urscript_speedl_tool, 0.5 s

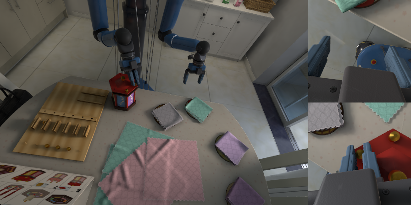R -13 575 528, 32 82 -48, -83 0 -56, 15. L 356 661 667, 4 97 -26, -99 0 -16, 94. Base. Camera 768, 13 81 58, 99 -15 0

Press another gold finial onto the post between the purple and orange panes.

speedl(in_tool([-0.017, 0.000, 0.022, 0.00, 0.00, 0.00]), a=5) # right
rq_move(255) # right
speedl(in_tool([0.000, 0.000, 0.000, 0.00, 0.00, 0.00]), a=5) # left
rq_move(0) # left
set_base([0.000, 0.000, 0.000])
